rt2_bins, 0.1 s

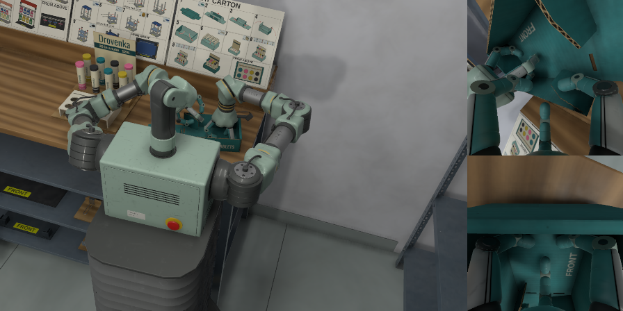R 525 -76 2, 1 0 -100, -96 28 0, 37, tips 0 -26 132, 23 14 132, -23 14 132. L 544 22 61, 17 -68 -71, -17 69 -70, 44, tips 0 30 133, 26 -15 132, -26 -15 133. Base. Camera -884 -283 1232, 73 8 -68, 20 -97 11

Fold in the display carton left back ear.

0 128 128 128 128 128 128 176 128 128 128 128 128 128 128 128 128 125 128 134 128 128 128 176 128 128 128 128 128 128 128 128 128 128 128 128
